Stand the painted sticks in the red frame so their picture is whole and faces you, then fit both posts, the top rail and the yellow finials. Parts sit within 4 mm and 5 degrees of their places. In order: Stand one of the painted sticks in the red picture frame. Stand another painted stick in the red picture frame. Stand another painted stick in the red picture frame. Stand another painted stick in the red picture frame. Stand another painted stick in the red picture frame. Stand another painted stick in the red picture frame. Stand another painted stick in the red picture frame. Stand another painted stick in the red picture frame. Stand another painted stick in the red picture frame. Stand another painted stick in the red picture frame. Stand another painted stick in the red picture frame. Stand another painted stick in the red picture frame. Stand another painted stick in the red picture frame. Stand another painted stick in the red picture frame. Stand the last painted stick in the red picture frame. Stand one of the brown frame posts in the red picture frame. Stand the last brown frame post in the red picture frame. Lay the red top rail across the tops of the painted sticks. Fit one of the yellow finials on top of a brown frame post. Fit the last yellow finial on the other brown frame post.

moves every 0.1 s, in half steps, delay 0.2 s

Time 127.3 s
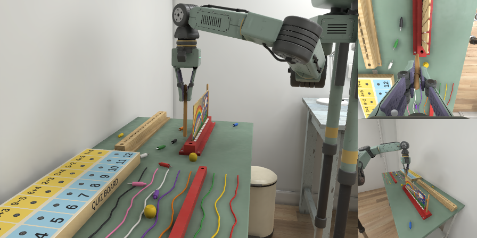C514 R507550525499600499598501479009e571505464

hold
hold
hold
R500504500
R500508500
R500510500
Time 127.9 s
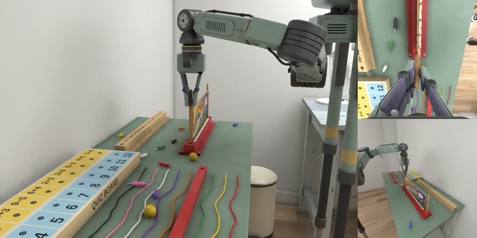C514 R510553525500600500598500479009e574508463

R500510500
R500510500
R500508500
R500506500
hold
